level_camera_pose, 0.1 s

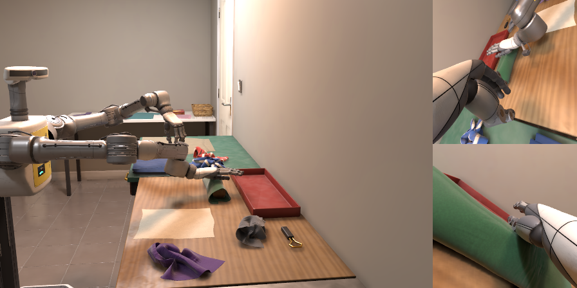R 25 553 1636, 53 85 7, 84 -53 11, 43, tips 30 101 105, 29 155 105, 5 166 110, -19 156 105. L -207 397 1877, 0 100 0, -73 0 68, 31, tips 15 -27 134, 25 -74 135, 7 -74 135, -11 -74 131. Base. Camera 571, 0 21 98, 100 -1 0
R506638659553585507584447511043t500500500i500500500m500500500r500500500 L448599719500600500427500568031t500500500i500500500m500500500r500500500 B500500500

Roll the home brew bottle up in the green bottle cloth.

R509639659553585507584447511046t499496504
